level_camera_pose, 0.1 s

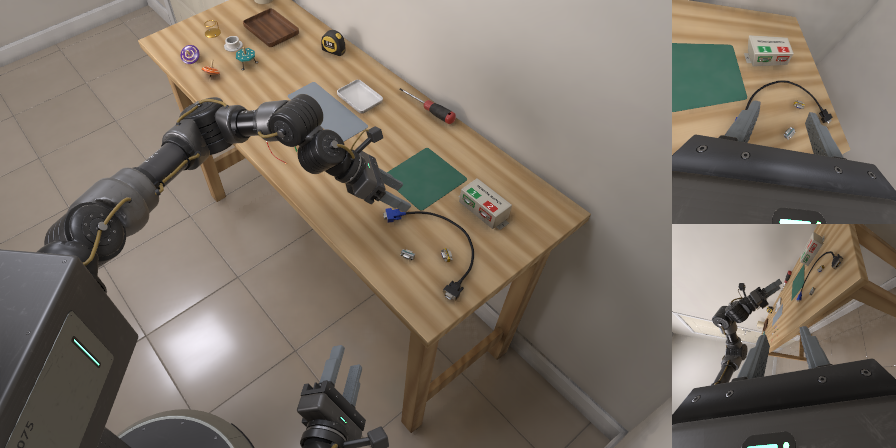R -35 867 370, 23 19 95, 50 82 -28, 44. L 82 908 763, 76 65 -2, 15 -19 -97, 64. Camera 1049, -5 79 61, 100 6 0
R491717343523519595550582472044 L521727441576565498515481403064

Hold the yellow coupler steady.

R497719356525523594535588469037 L529736432567574503516489402058
